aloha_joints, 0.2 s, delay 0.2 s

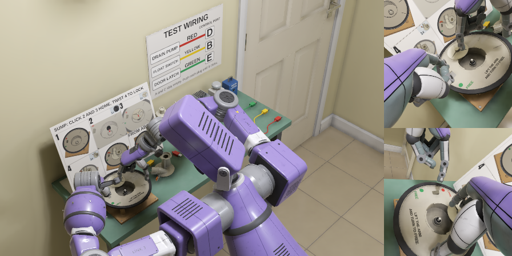R joints 138 17 -84 107 82 -67 47, 456 123 111, -6 4 -100, 66 75 -1, 54, tips 15 1 125, 15 96 126, 6 44 74, -10 40 66. L joints 28 101 23 124 109 -62 16, 428 261 113, -14 -13 -98, -90 42 7, 0, tips 32 -78 94, 29 -110 121, 5 -40 64, -10 -37 58. Torso joints 293. Base. Camera -588 797 1337, 57 -52 -63, -68 -73 -1
[0.484, 1.769, 0.403, 2.162, 1.903, -1.090, 0.287, 0.00, 0.032, -0.078, 0.094, 0.029, -0.110, 0.121, 0.005, -0.040, 0.064, -0.010, -0.037, 0.058, 2.405, 0.305, -1.471, 1.868, 1.429, -1.162, 0.824, 0.56, 0.015, 0.001, 0.125, 0.015, 0.096, 0.126, 0.006, 0.044, 0.074, -0.010, 0.040, 0.066, 0.293, 0.000, 0.000, 0.000]

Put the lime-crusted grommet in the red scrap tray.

[0.483, 1.770, 0.403, 2.162, 1.903, -1.089, 0.287, 0.00, 0.032, -0.078, 0.094, 0.029, -0.110, 0.121, 0.005, -0.040, 0.064, -0.010, -0.037, 0.059, 2.386, 0.286, -1.473, 1.830, 1.433, -1.138, 0.711, 0.26, 0.015, 0.023, 0.124, 0.015, 0.077, 0.125, 0.007, 0.043, 0.075, -0.010, 0.040, 0.067, 0.293, 0.000, 0.000, 0.000]
